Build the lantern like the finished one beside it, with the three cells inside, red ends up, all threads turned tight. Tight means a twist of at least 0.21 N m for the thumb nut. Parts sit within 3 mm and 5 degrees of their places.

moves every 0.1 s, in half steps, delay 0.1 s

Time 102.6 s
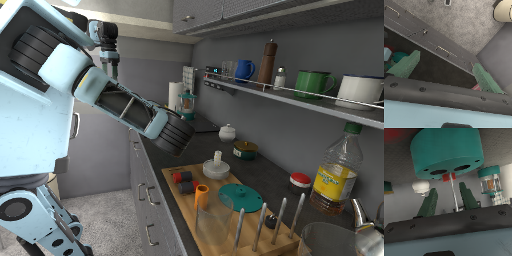C518 R484573476554549569422500562046e492543372 L402526491501600500433501574110e342484538

R541506378473522523500e521464420
R543510378473524525500e515460415
R543508380475524525500e510454413
R542512376475524527500e506452406
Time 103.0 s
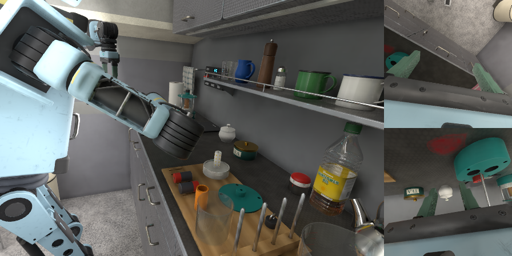C518 R490573451554567551431500573046e496536356 L402526491501600500433501574110e342484538

R541512378477522528500e500448405
R541508378479522530500
R539506380481524530500
R537508379481524530500
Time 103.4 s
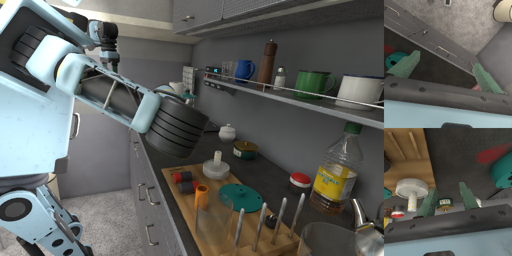C518 R499575425545584530444500583046e496524335 L402526491501600500433501574110e342484538

R534508389483522530500
R529508403485520527500
R511514433490512517500
R496518463
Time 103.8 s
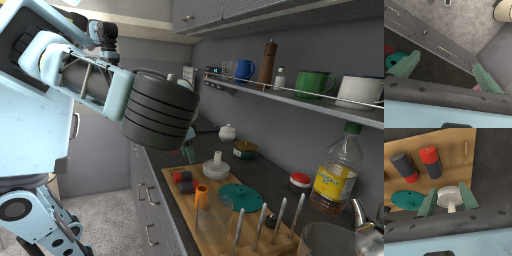C518 R506577401529595513459500591046e491513318 L402526491501600500433501574110e342484538

R492514485
R494506495500500500500
hold
hold
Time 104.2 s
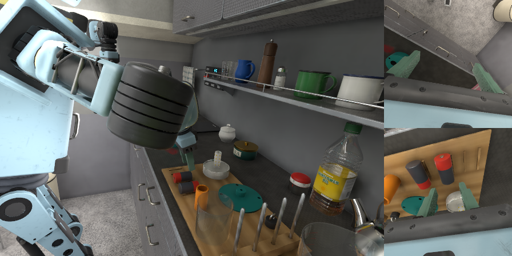C518 R505579396526596511460500592046e489512315 L402526491501600500433501574110e342484538

hold
R488512497
R475526491500502500500
R465538486
R462540484
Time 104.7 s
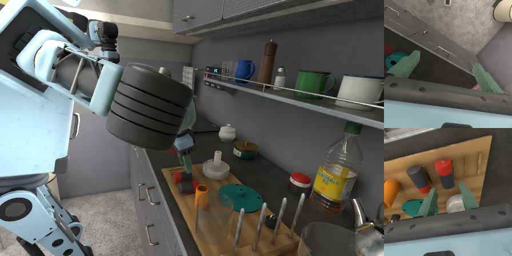C518 R502582395526596511461500592046e488512314 L402526491501600500433501574110e342484538

R467534486
R479522490500502502500
R488512497
R494508497
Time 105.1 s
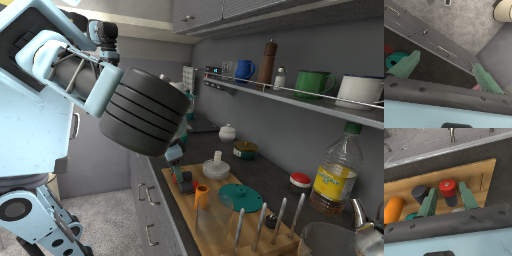C518 R496589392526596510462500592046e487514313 L402526491501600500433501574110e342484538

hold
hold
R500500500500500500460
R500500500500500500460
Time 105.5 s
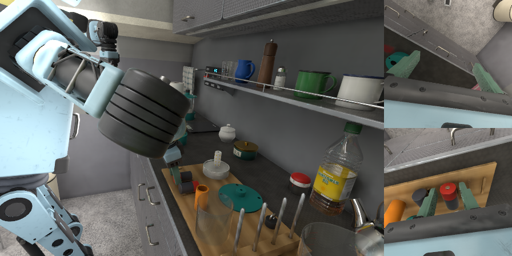C518 R495590392525596510462500593046e487514313 L402526491501600500433500574110e342484538

R500500500500500500460
hold
hold
hold
R515482508
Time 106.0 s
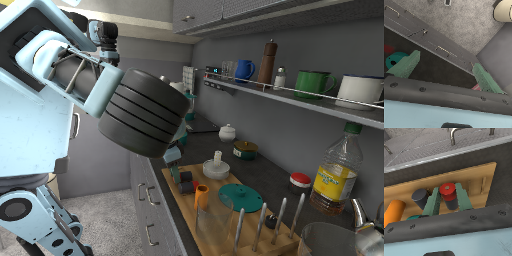C518 R495590392525596510462500592032e487514313 L402526491501600500433501574110e342484538

R526466519498496502500
R512462538493478509500
R489468549488456519500
R471472559483440524500e535518564
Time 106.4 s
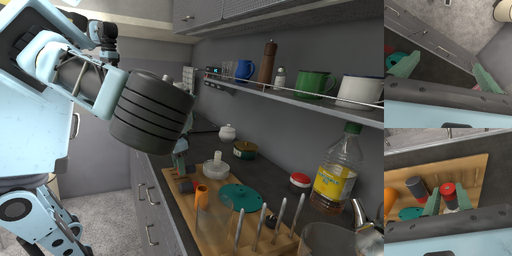C518 R497584397519598509452501588032e489514316 L402526491501600500433500574110e342484538

R461476562479434526500e539524585
R459478564473432523500e541528605
R459476562472432519500
R461476560468430515500
